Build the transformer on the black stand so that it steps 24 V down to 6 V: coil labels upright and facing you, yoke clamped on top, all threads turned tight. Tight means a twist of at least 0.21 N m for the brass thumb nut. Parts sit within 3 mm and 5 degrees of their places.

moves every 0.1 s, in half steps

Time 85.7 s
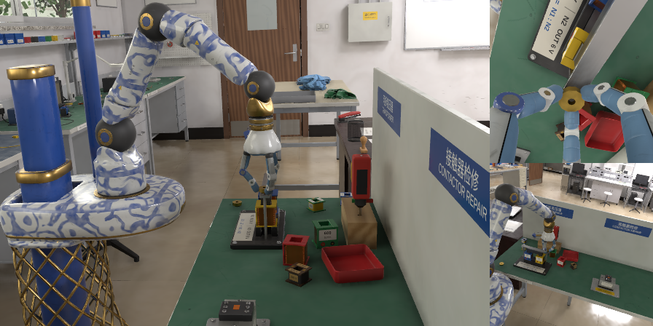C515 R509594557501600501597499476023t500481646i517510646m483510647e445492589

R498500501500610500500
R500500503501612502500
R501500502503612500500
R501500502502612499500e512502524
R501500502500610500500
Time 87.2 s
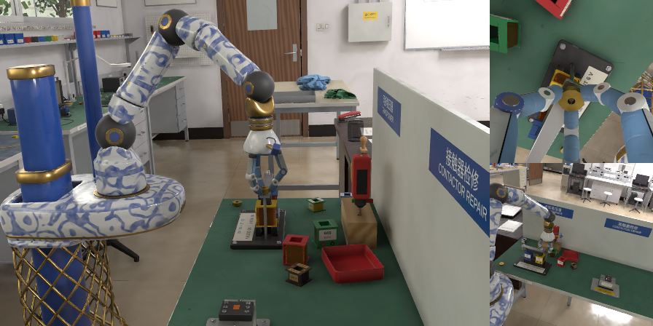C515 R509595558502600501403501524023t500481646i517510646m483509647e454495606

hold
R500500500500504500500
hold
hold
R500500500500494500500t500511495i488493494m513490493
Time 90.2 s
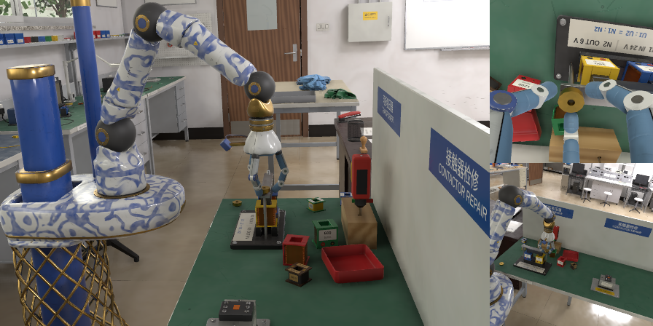C515 R509595558501600500539499592037t500473647i523513646m477513647e443492584

R500500500500388500500
R499500498500388500500
R500500500499390498500
R498500501499388498500
R498498501500388500500
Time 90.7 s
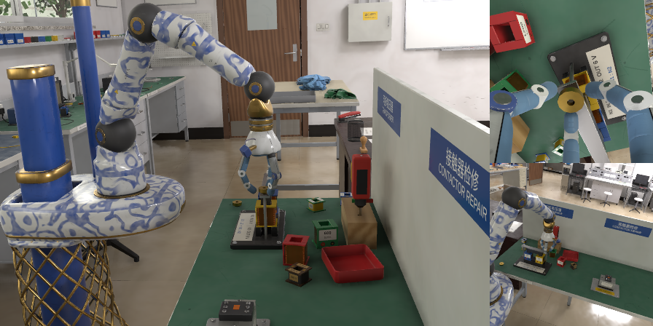C515 R509595558501600501437500578037t500473647i523513646m477513647e441492579

R500498500500398500500
R502500499500438500500
R500500500500478500500
hold
hold
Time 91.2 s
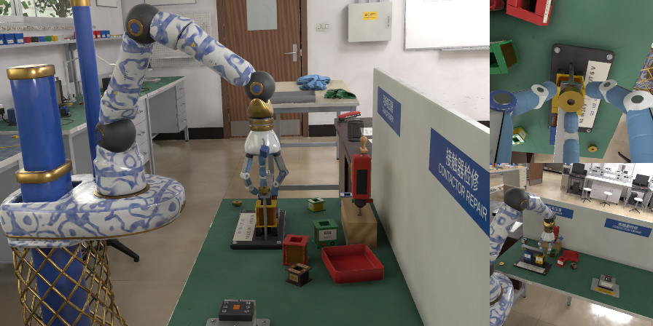C515 R509595558501600501412500548037t500473647i523513646m477513647e440493576

R500500500500506500500t500503500i498499500m504498499
R502500499500510500500t500509500i493496500m508496499
R502498499500516500500t500512500i490494500m510495500
R500498500500528500500t500502499i497498499m503498499
R500500500500550500500t500505497i493496496m508495496
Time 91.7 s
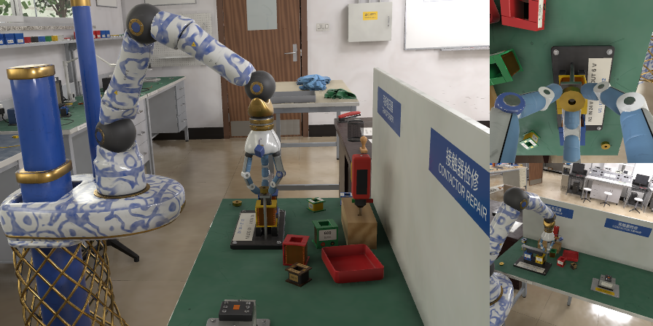C515 R509594558501600501423500563026t500479647i519510647m483511647e440492577

R500500500500572500500t500510494i487493492m513491491
R500500500500594500500t500509496i489496495m511492494
R500498500500608500500t500509496i487496494m511491493
R500498500500610500500t500510495i485495493m513490492
R500498500501612502500t500512494i484494492m514489491
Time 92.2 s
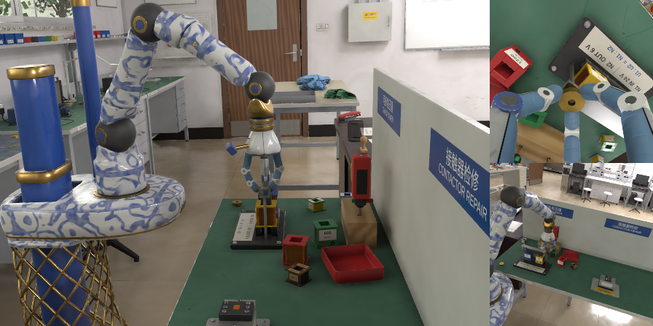C515 R509595558501600501507499600023t500480646i518509646m484510646e442492581

R500498500503614500500
R500498500502614499500
R500498500500612500500t500511495i483495492
R501498502501614502500
R501498502500614500500
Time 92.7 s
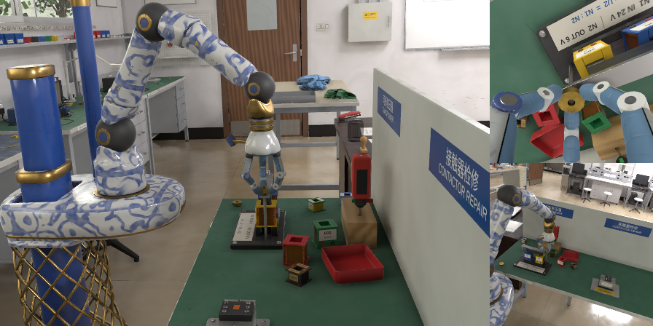C515 R509595558501600501592499540023t500480646i518509645m484510646e444492586

R500498500500612500500
R500498500500612500500
R502498499502612499500
R500498500502614499500
R500498500501614502500
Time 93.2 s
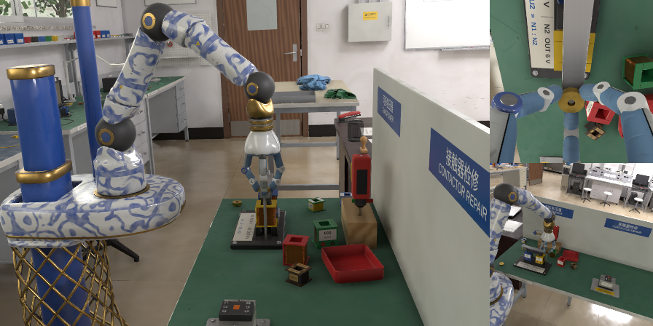C515 R509595558501600501578499437023t500480646i517509645m483510646e446492591

R500498500501614502500
R500498500500614500500i484496493m515489491
R500498500500614500500
R500498500502612499500
R500498500502612499500
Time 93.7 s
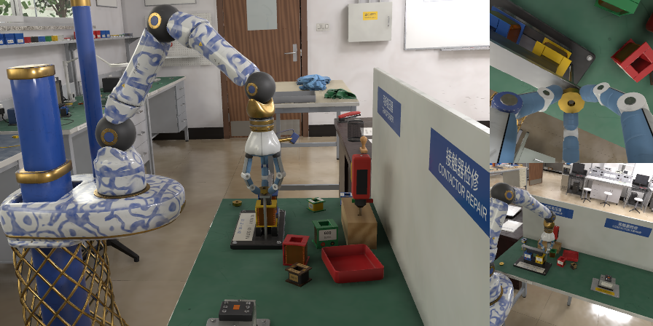C515 R509595558501600501481502402023t500480646i517510645m483509646e449493595

R500498500500612500500e513506528
R500498500500614500500
R500498500500612500500
R500498500500614500500
R500498500500614500500
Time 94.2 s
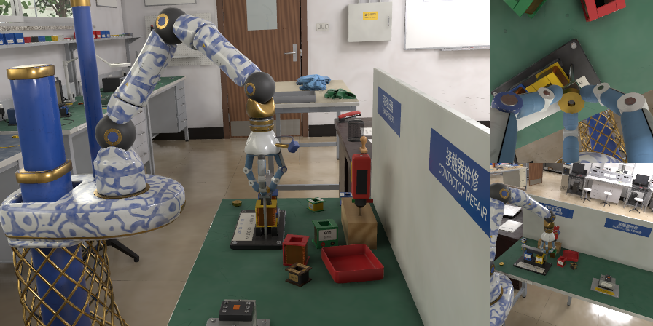C515 R509595557501600501404502472023t500481646i517510646m482509646e453495602

R498498501500612500500
R500498500500604500500
R501498502500564500500i485494492
R501498502500522500500
hold
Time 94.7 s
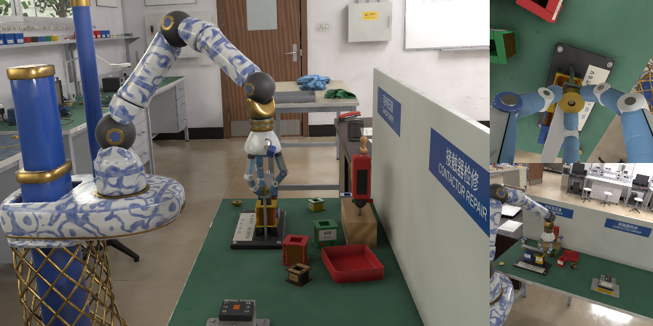C515 R509595557501600501405501533023t500481646i517510646m483509646e456497607

hold
R501498502500494500500t500505498i492497497m508494496
R501498502500488500500t500499500i499500500m501500500
R500498500500478500500i501500500m499500500
R500498500500464500500t500499500i501500500m499501500
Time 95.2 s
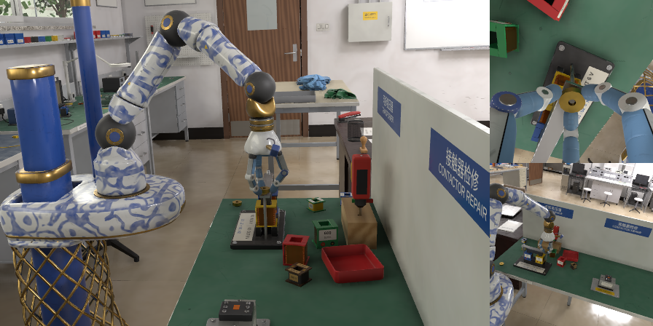C515 R509595557501600501402501520027t500479646i518511646m481510646e455496606

R500500500500446500500t500498500i501500500m498501500
R498500501500426500500t500497500i502501500m498502500
R499500498500406500500i502501499
R500500500500394500500
R500500500499388498500i502500500m499501500
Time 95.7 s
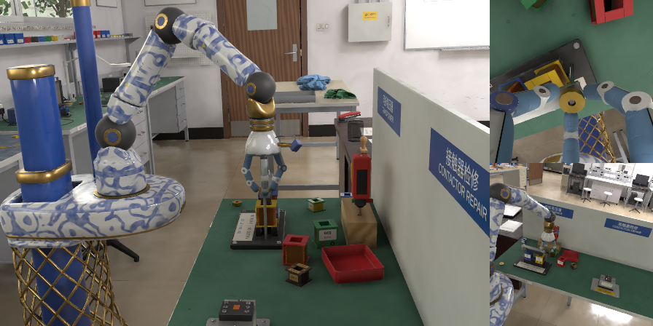C515 R509595558501600501419501441032t500476646i520512645m479512646e453494601

R500498500499386498500t500499500i502501500m499501500
R500498500500386500500t500498500i502501501m499501500
R500500500498386501500m499501500
R499500498498388501500t500499501
R499500498500386500500
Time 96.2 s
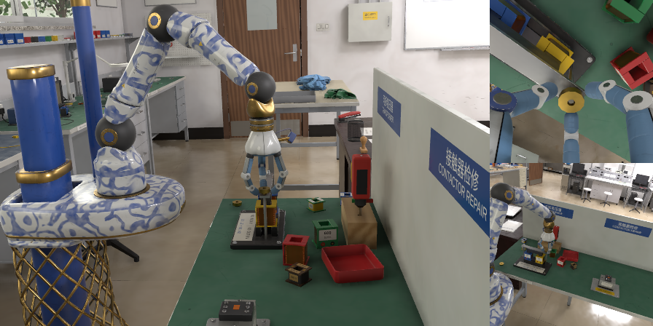C515 R509595558501600500516500401036t500474646i523513646m478513646e449493595

R500500500500388500500
R500500500500388500500
R500498500500388500500
R500498500500386500500
R500500500500386500500
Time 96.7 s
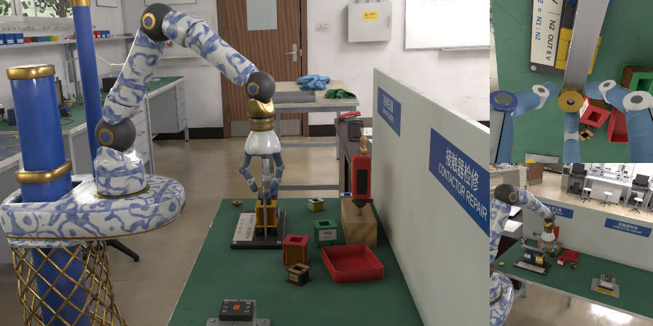C515 R509595558501600501591499459036t500474647i523513646m478513646e446492590

R500500500500388500500
R500500500500388500500
R500500500499386498500
R500500500499388498500
R500498500498388501500
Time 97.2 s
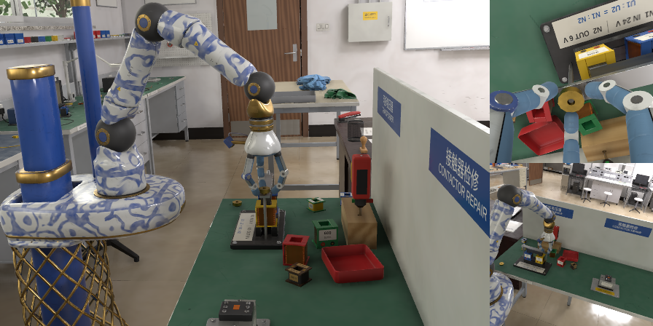C515 R509595558501600501572498569036t500474647i523513646m478513646e444492585

R500498500498386501500
R498500501500386500500
R497500500499388498500
R500500500499386498500
R500500500500388500500
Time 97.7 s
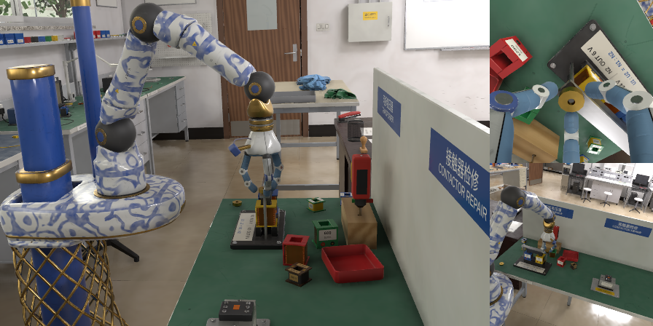C515 R509595558501600501481500598036t500474647i523513646m478513646e442492580

R500500500500390500500
R500500500499388498500
R500500500499396498500
R500500500500436500500
R500498500500478500500
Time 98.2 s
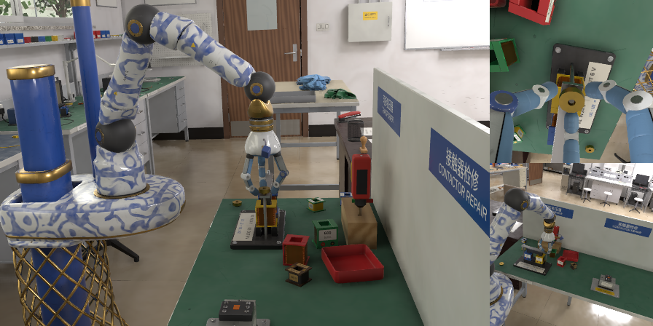C515 R509595558501600501410501543036t500474647i523513646m477513646e440493575

hold
hold
R499500498500504500500t500504500i498499500m502499500
R499500498500508500500t500509500i493496500m507496500
R500500500500518500500t500504500i497498500m503498500
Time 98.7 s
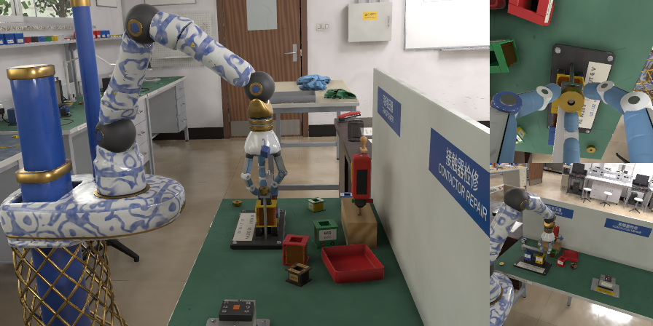C515 R509595558501600501412501548028t500479647i519511647m481511647e440493576

R500500500500528500500t500505498i493496498m506496498
R500500500500550500500t500509495i489493494m511493494
R500500500500574500500t500514493i482491490m517490491
R500498500501592502500m516490491
R500498500501606502500i484492492
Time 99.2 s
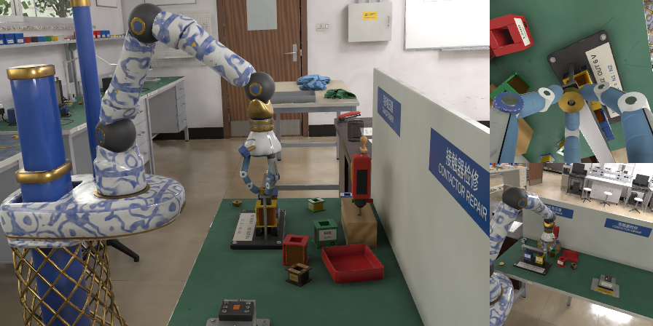C515 R509595558501600501450500587023t500481646i518510646m483511646e441492579

R500498500500614500500m514490492
R500498500500616500500m514489492
R500498500502616499500
R500498500502612499500
R500498500501614502500
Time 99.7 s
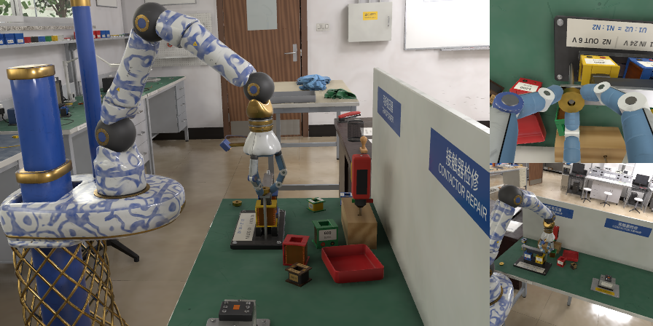C515 R509595558502600501554498584023t500481646i518510646m483511646e443492584

R500498500501616502500
R500498500500614500500
R499498498500612500500
R500498497503614500500
R500498500502614499500
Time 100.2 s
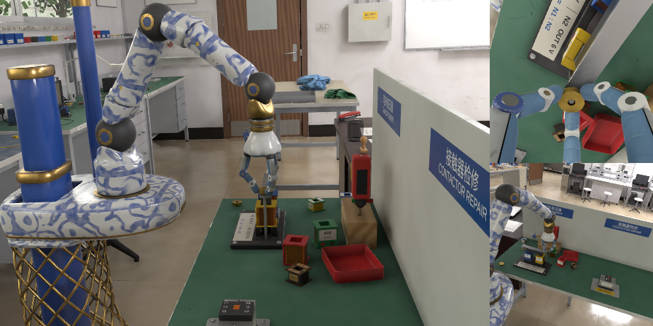C515 R509595557501600501598499479023t500481646i518510646m484510645e446492588

R500498500500616500500i483492491m513488492
R500498500500614500500
R500498500500614500500
R499498498502614499500
R499498498502614499500
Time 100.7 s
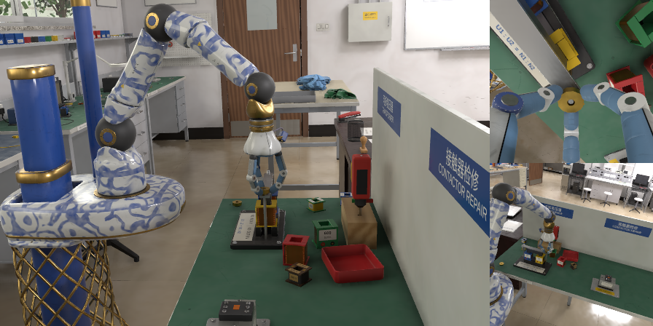C515 R509595557502600501525500403023t500480646i517510646m483510646e448492593

R499498498501616502500
R500498500501616502500
R500498500500614500500
R499498498500614500500
R500498500500616500500i485492492e515508529
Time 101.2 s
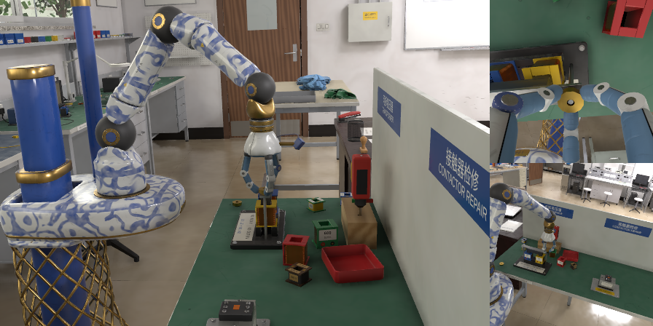C515 R509595557501600501425502434023t500480646i517510645m483509646e451494599

R500498500500616500500
R500498500500614500500
R500498500500612500500
R500498500500606500500
R500498500500566500500
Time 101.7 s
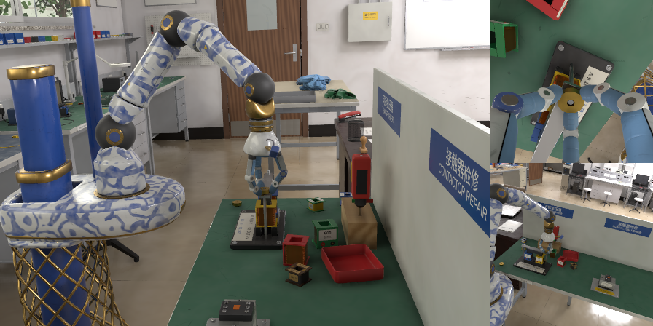C515 R509596557501600501403501524023t500481646i517510645m482509646e455496606

R502498499500522500500
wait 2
R500496500t500506497i493495496m508494496
Rt500499500i500499500m501500500
Ri501500500m499500500
Rt500499500i501501500m499501500
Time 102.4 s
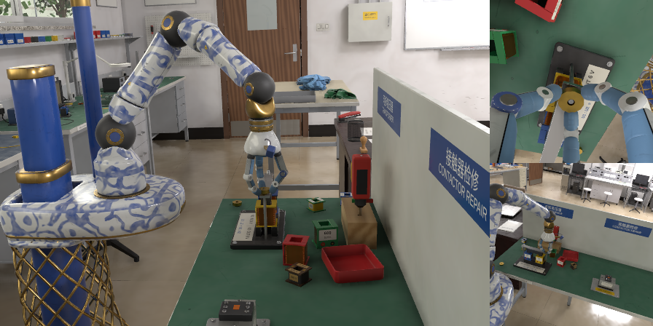C515 R509595557501600501406501533027t500479646i519511646m481511646e456496607

Rt500498500i501501500m498501500
Rt500497500i502501500
Rt500491500i507504500m493504500
Rt500486500i512507500m488507500
Rt500488500i511506500
hold
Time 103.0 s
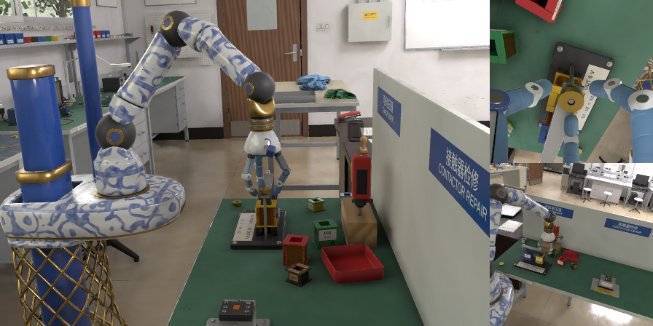C515 R509595557501600501406501533052t500465646i529517646m471517647e456496607

Rt500497500i504502500m497502500
R500494500
R500474500
R500450506499496498500
R494436536496474495500
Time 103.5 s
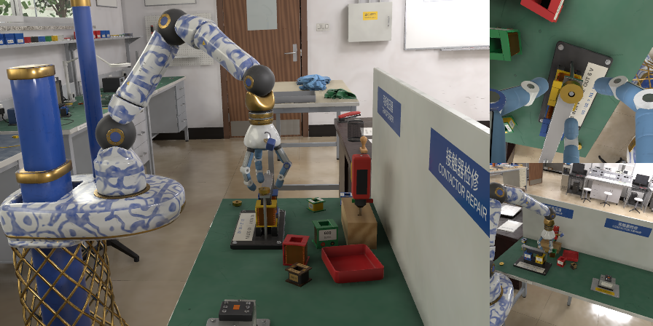C515 R509589558502600501405502532059t500463646i532519646m468518647e453494607

R491438569492446491500
R484470595490424488500
R482506608491410489500
R479524605490404495500
R476530597490402501500
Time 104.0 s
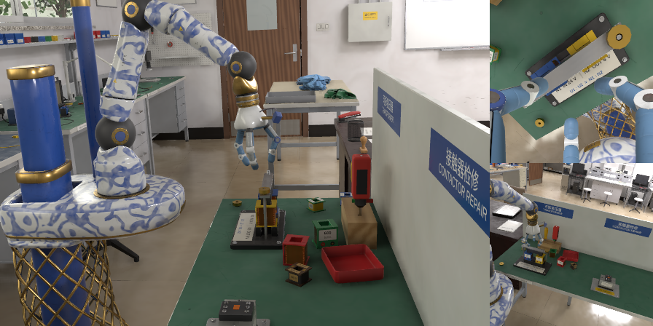C515 R505584583513599497409510459059t500463646i532519646m468518647e429484609

R473530589494404505500
R473530582494404508500
R473530579494404508500
R471530577494404508500
R474530577495404504500
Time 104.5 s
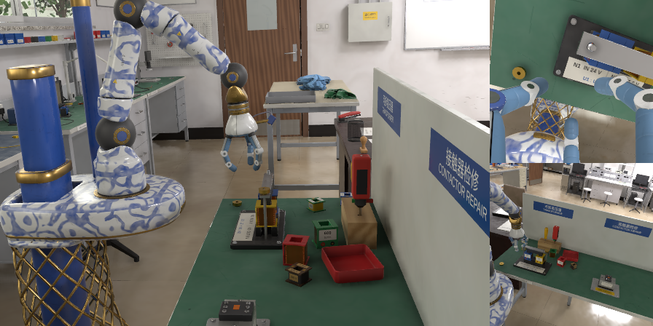C515 R497593606509600499479501402059t500463646i532519646m468518647e425483610

R474534580495402504500
R476542579495402504500
R477552578497404505500
R479564571497408508500
R483572557496416511500
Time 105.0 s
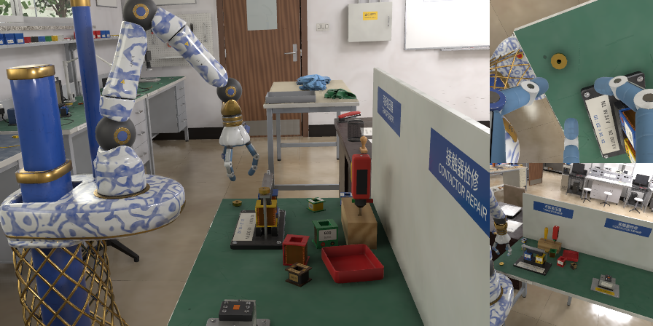C515 R490604625505600500559497419059t500463646i532519646m468518647e431486617

R489568533498440510500
R496552511501468504500
R498528501501486502500
hold
hold
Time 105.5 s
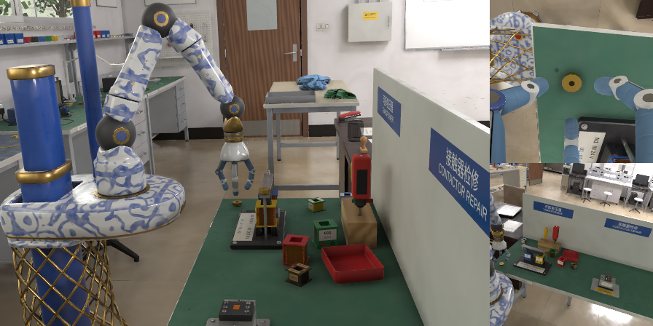C515 R488618632500600499586500448059t500463646i532519646m468518647e441490621

hold
R502516499502500499500t500502500i498499500m502499500
R500534500t500504500i496498500m504498500
R500538500t500504500
R500536500t500504500i496498500m504498500
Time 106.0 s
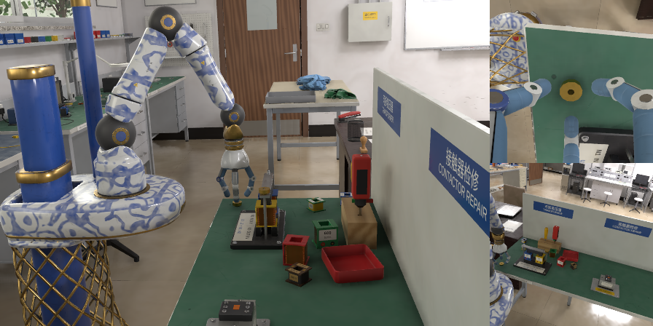C515 R488625632500600500585500448051t500466646i529517646m471517646e445493623

R499530498t500504500i496498500m504498500
R500520500t500504500i496498500m504498500
R500510500t500504500i497498500m504498500
R500504500t500504500i497498500m504498500
Rt500504500i497498500m504497500
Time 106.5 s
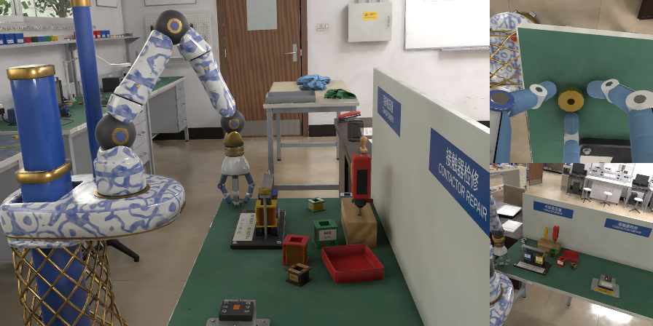C515 R488629632500600500585500448039t500473646i524514646m477514646e449495624

Rt500504500i497498500m504497500
R500500500t500504500i497498500m504497500
Rt500504500i497498500m504498500
Rt500504500i497498500m504498500
Rt500504500i497498500m504498500
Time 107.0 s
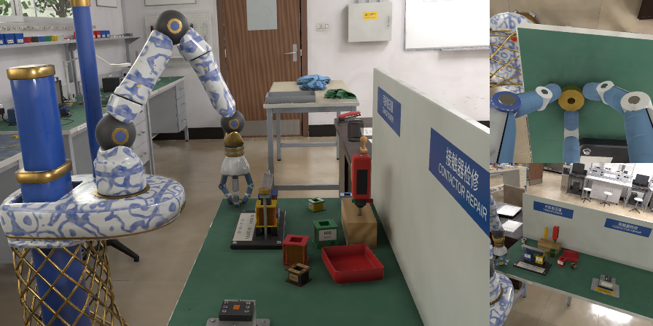C515 R488629632500600500585500448028t500478646i520511646m482511647e449495624

Rt500504500i496498500m502499500
Rt500499500m500500499
R500496500t500503499i497498499m505497498
R499478498t500507497i492495496m511493495
R499456498t500510496i490494495m513492494
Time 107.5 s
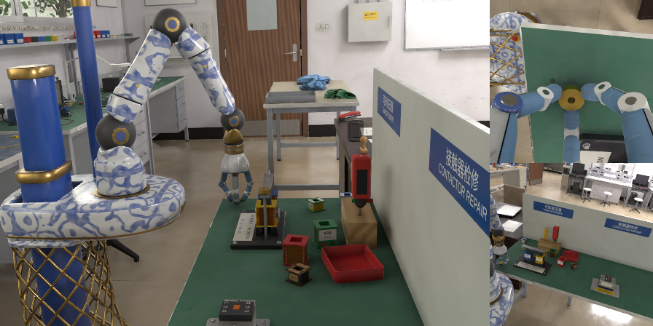C515 R488625631500600500586500448024t500479646i518510646m484510646e448494624

R500450500i490494495
R500458500t500510496i489494495
R500470500t500511495i488493493m513492493
R500480500t500512494i486492492m514491492
R500490500t500513494m515490491
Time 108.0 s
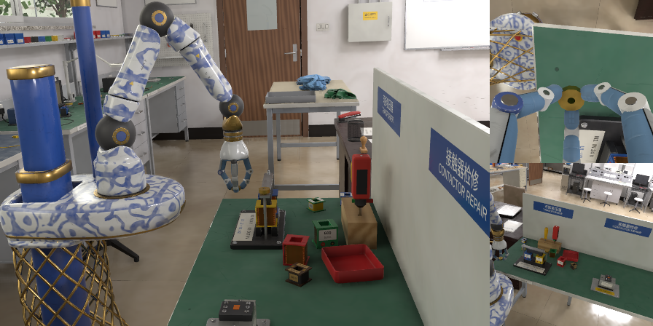C515 R488617631500600500585500448023t500480646i517510645m484510646e440489621

hold
Ri487491493m515490492
hold
R502496499500498500500
R505486496502482499500
R509476495500464497500
